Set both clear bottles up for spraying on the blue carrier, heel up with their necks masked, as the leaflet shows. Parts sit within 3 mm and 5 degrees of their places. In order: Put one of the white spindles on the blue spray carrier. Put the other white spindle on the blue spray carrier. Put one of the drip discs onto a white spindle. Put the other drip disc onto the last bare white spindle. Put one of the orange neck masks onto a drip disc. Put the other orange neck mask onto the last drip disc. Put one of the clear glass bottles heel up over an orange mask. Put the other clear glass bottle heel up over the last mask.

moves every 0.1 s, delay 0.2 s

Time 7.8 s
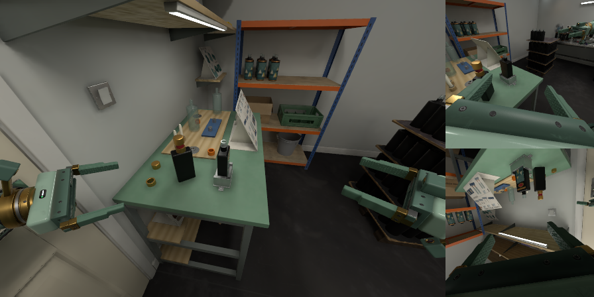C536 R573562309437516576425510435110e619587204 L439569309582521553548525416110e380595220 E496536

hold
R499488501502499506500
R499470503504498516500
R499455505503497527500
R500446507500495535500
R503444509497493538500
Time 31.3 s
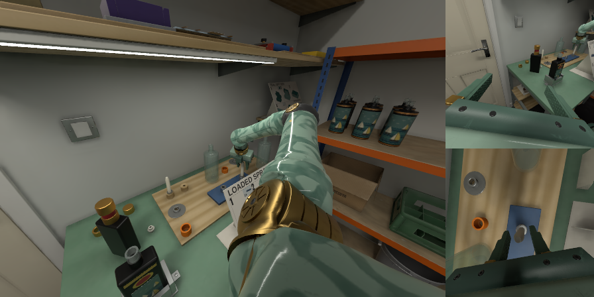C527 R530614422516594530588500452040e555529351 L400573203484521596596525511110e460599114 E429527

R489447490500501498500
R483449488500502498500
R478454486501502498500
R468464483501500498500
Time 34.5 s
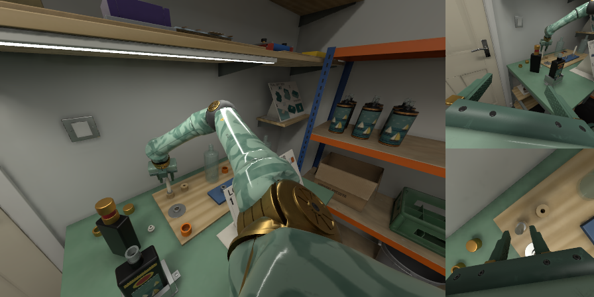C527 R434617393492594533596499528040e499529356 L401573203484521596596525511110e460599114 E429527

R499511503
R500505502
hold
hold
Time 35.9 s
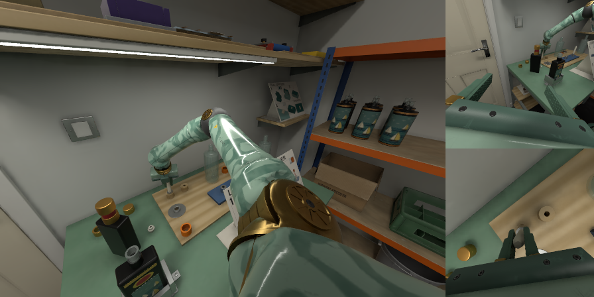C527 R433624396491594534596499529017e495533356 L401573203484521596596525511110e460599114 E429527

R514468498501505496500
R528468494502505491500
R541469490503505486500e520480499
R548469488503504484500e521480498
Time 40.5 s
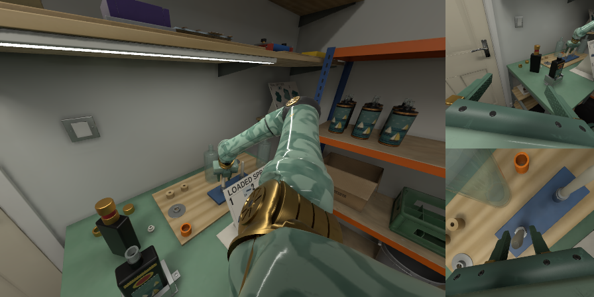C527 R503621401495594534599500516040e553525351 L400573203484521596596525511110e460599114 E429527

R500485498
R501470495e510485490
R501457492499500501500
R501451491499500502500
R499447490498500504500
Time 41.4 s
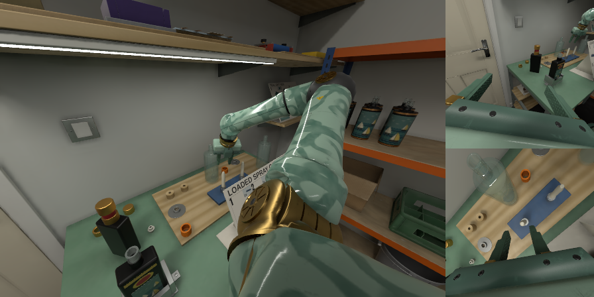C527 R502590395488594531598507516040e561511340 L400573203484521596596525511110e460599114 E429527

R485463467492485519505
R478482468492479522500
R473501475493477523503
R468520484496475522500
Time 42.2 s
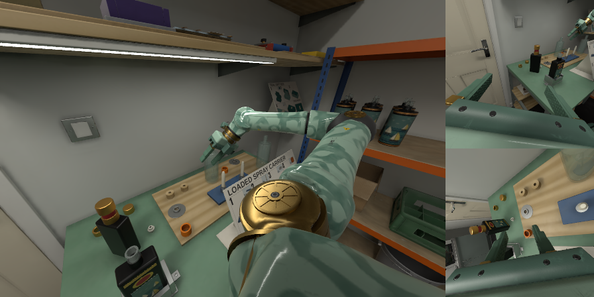C527 R483583377435575495561557555051e577532335 L400573203484521596596525511110e460599114 E429527

R470543500511482504500
R469543498514481500500
R468543495517480495500
R468541491521480489500
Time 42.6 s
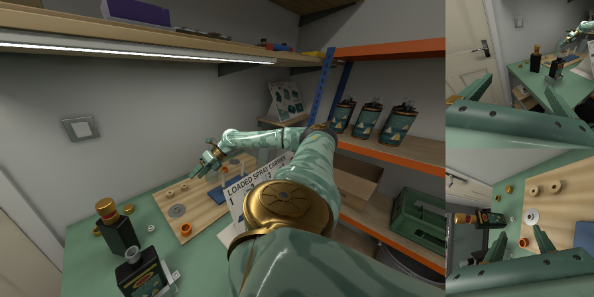C527 R469602377431571484537553576054e567543346 L400573203484521596596525511110e460599114 E429527

R469539488523480485500
R473537488523481483500
R477536491522482482500
R484529495516486487500
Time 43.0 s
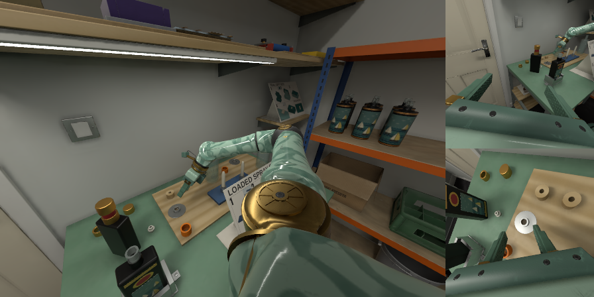C527 R456619373450586489516522596054e550547356 L400573203484521596596525511110e460599114 E429527

R489523497510490493500
R496513499505495497500
hold
R501499500500500500500
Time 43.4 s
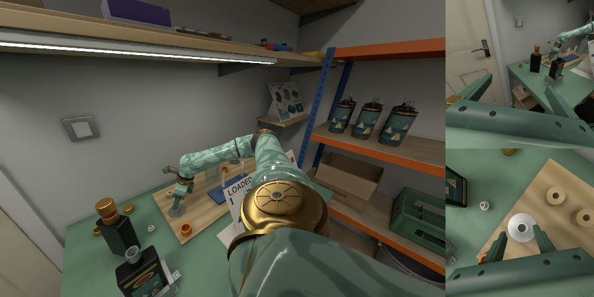C527 R449631371466594499498501600054e535551360 L400573203484521596596525511110e460599114 E429527

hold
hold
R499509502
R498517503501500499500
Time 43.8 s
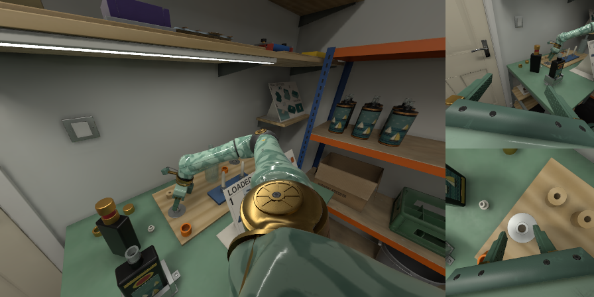C527 R449631371466594499498500600054e534552360 L400573203484521596596525511110e460599114 E429527

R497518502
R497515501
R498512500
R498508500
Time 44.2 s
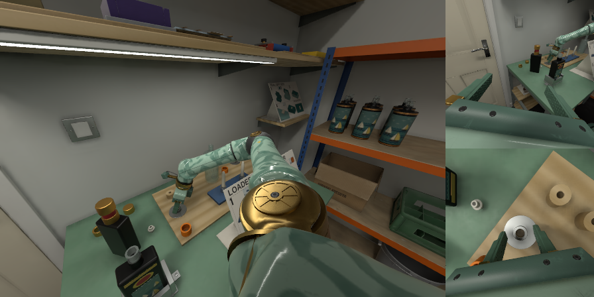C527 R448637372467594500498500600054e531554360 L400573203484521596596525511110e460599114 E429527

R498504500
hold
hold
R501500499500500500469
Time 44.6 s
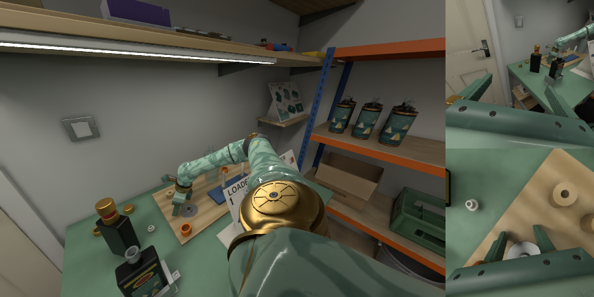C527 R447641372467594500497499600054e528555361 L400573203484521596596525511110e460599114 E429527

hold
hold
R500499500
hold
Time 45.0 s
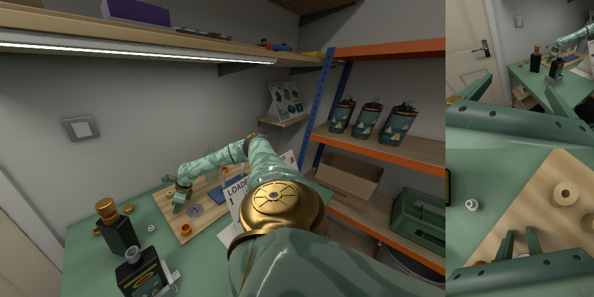C527 R448641372467594500497499600023e528555361 L400573203484521596596525511110e460599114 E429527

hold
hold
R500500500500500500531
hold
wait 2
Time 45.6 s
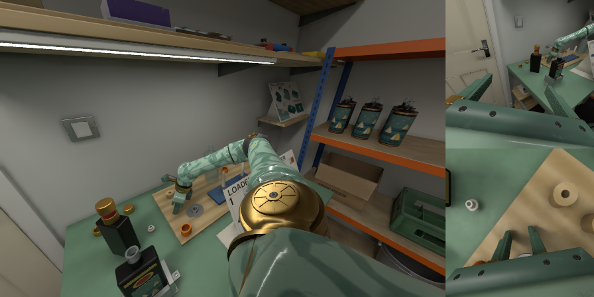C527 R447641372467594500497499600049e528555361 L400573203484521596596525511110e460599114 E429527

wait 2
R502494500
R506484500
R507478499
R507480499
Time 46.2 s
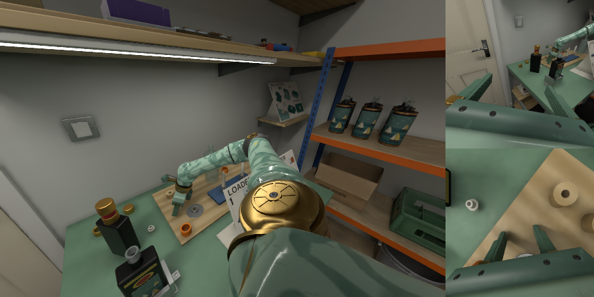C527 R448640372467594500498499600054e529555361 L400573203484521596596525511110e460599114 E429527

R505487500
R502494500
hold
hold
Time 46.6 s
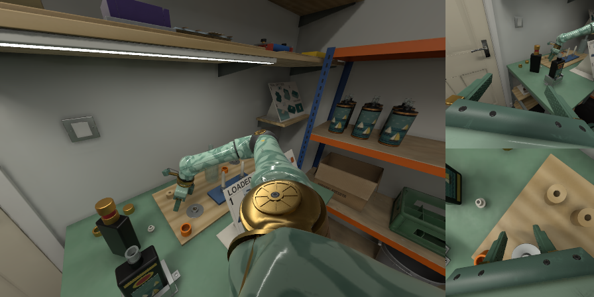C527 R450632372467594500498499600054e534552360 L400573203484521596596525511110e460599114 E429527

R510490500502492499500
R521482501503483498500
R527481502501475498500
R529486503500470498500
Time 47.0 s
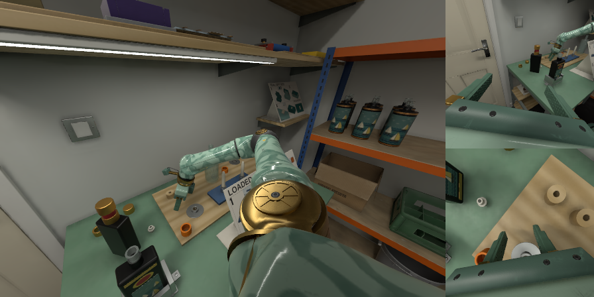C527 R452630371468595499493498600054e536551360 L400573203484521596596525511110e460599114 E429527

R527499502499471500500
R524511500498475503500
R517517497497481502500
R510517495498487501500
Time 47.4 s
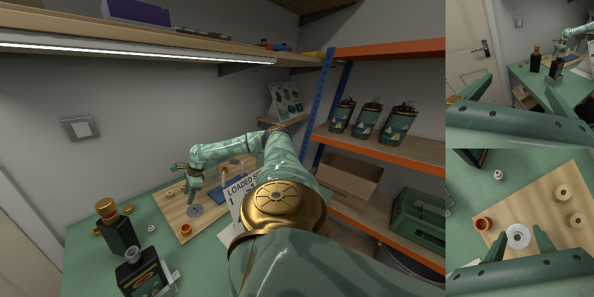C527 R464625372472595487455498589054e543548358 L400573203484521596596525511110e460599114 E429527

R505510496499493500500
hold
R501500500
hold
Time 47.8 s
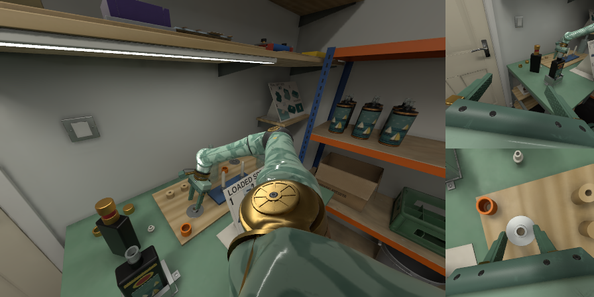C527 R469632371474594479437500577054e544549358 L400573203484521596596525511110e460599114 E429527

R500502500
R499511500
R499520500500501499500
R500521500
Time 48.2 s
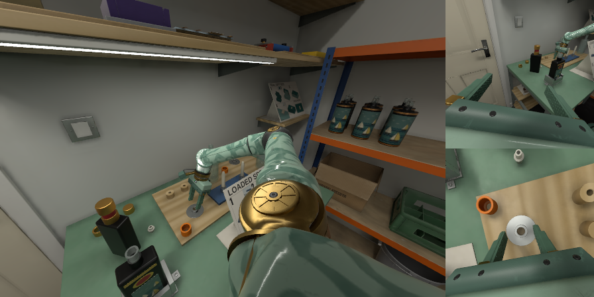C527 R469632371474594479437500577054e543549358 L400573203484521596596525511110e460599114 E429527

R500516500
R500508499
hold
hold
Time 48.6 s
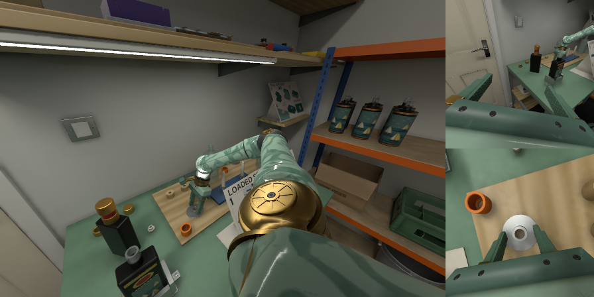C527 R469640371475594479437501578054e540551359 L400573203484521596596525511110e460599114 E429527

hold
R500499500501500500469
hold
hold
hold
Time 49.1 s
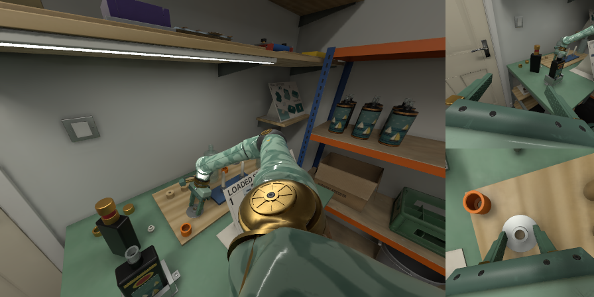C527 R469641371475595479437500578053e540551359 L400573203484521596596525511110e460599114 E429527

hold
hold
R497486499499503500490
R491471498499507500500
R482461495499510501500
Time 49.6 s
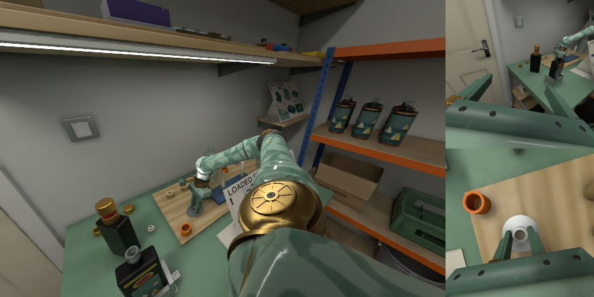C527 R469640371475595480438500578031e540551359 L400573203484521596596525511110e460599114 E429527

R473457492500512501500
R468456490500513502500
R466457490500513503500
R465457490501513505500
